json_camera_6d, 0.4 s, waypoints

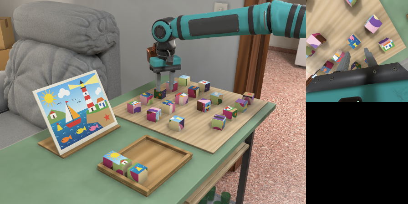R 46 -58 1249, -1 91 41, -93 14 -34, 43. Camera 577, 1 -91 -42
{"arm": {"position": [0.046, -0.058, 1.249], "rotation": [0.367, 0.386, -0.846, -0.930, 0.144, -0.338], "gripper": 0.043}}

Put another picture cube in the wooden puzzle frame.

{"arm": {"position": [0.082, -0.130, 1.416], "rotation": [0.710, 0.296, -0.639, -0.705, 0.293, -0.646], "gripper": 0.043}}
